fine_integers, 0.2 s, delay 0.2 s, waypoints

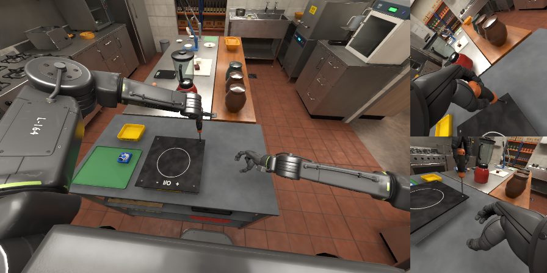R 419 -116 173, -13 51 -85, 97 25 1, 44, tips 12 11 104, 20 67 105, 5 68 105, -8 34 55, -18 33 50. L 576 80 254, -1 -1 -100, -100 -3 2, 26, tips 13 -18 104, 20 -56 105, 6 -57 105, -9 -36 47, -18 -35 43. Base. Head 6 51. Camera 129 8 721, 62 6 -78, 10 -99 0
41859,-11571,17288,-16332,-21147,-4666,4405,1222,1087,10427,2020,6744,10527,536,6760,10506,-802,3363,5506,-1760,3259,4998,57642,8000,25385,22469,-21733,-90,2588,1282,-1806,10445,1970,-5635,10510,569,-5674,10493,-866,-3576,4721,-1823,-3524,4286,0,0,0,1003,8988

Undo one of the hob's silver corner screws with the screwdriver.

41845,-11697,17295,-16325,-21139,-4679,4430,1202,1075,10416,2018,6761,10527,489,6733,10503,-804,3368,5491,-1790,3307,4951,57713,7560,25319,29729,-9876,-19,1146,1397,-3921,9849,1829,-4577,10213,493,-4717,10131,-799,-3423,4765,-1762,-3433,4378,0,-18,-3,1000,8989
